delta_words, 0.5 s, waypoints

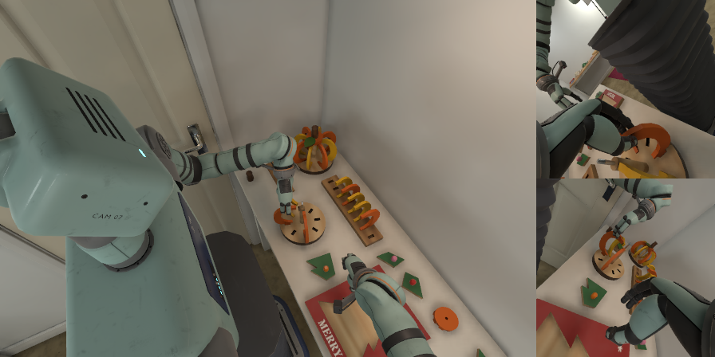R 138 784 244, 0 100 0, -7 0 100, 42, tips 13 12 105, 18 66 105, 3 67 105. L -24 799 472, -1 100 1, -13 -1 99, 4, tips 12 -32 104, 20 -49 105, 5 -49 105. Base. Camera 936, -8 80 59, 100 10 0

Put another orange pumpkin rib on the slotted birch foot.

R right 0 open 1t500500500m500500500 L right 1 down 9 away 3 tipnear 2 cw 1 close 4t501489496i499506498m500505498 B500500500
